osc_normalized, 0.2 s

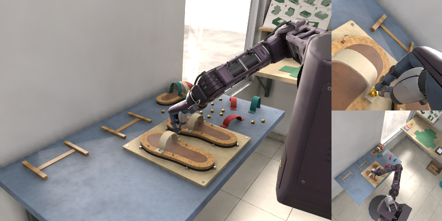R 442 -301 59, 2 -1 -100, 98 -17 2, 0, tips 10 38 104, 19 40 105, 5 37 58, -8 35 52, -18 34 47. Base. Camera 120 418 513, 41 -80 -44, -89 -46 2

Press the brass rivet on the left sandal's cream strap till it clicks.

[-0.002, 0.003, 0.134, 0.000, 0.000, 0.000, 1.00, -0.004, -0.119, 0.025, -0.008, 0.099, 0.028, 0.000, -0.003, 0.017, 0.000, 0.000, 0.009, -0.001, -0.003, 0.009, 0.000, 0.000, 0.000]
